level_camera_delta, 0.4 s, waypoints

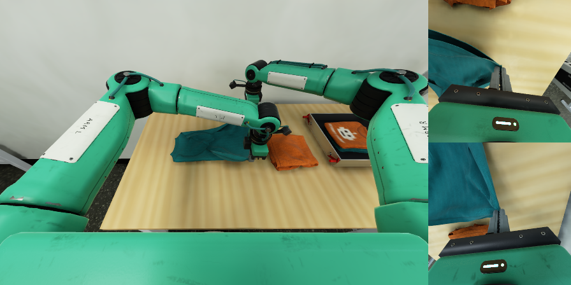R 171 466 583, 1 100 0, 3 0 100, 2. L 149 482 318, 0 100 0, -2 0 -100, 3. Base. Head 0 50. Camera 586, 0 77 64, 100 0 0

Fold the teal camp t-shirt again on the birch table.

R497493502500500500498 L497491496500500500497
